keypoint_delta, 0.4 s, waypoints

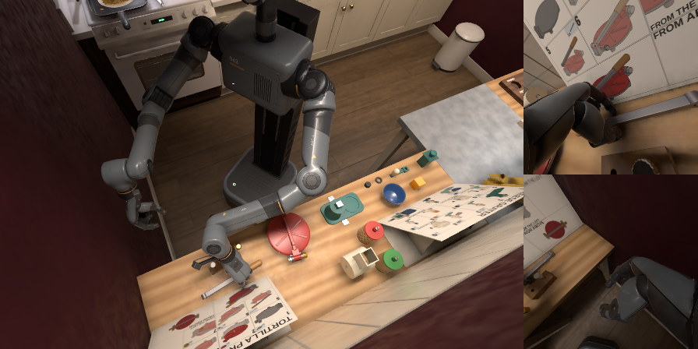R -320 927 293, 63 77 3, -58 50 -64, 18, tips 17 22 123, 26 70 125, 6 44 75, -13 40 67. L -46 1053 122, 0 100 1, -76 -1 65, 15, tips 17 -25 124, 25 -68 125, 6 -44 75, -13 -40 67. Base. Camera 1070, 3 89 45, 100 -4 0

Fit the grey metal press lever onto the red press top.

R500500500502498502497503496t500500500i500500500m500500500r500500500 L500502500509501494492501509t500494500i499509500m500500499r500500499
